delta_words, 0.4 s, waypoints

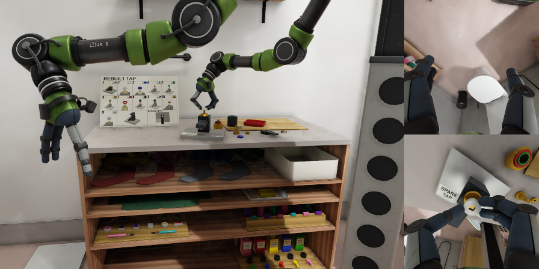R 12 217 1347, -4 100 -1, 89 4 46, 22, tips 0 -20 129, 12 19 130, -12 20 130. L -293 215 595, 0 100 0, 81 0 -58, 126, tips 0 75 145, 12 -74 147, -12 -74 147. Base. Camera 344, 0 24 97, 100 -1 0

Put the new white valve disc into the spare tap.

R down 8 close 15t500505498i500495498m500495498 L right 0 B500500500
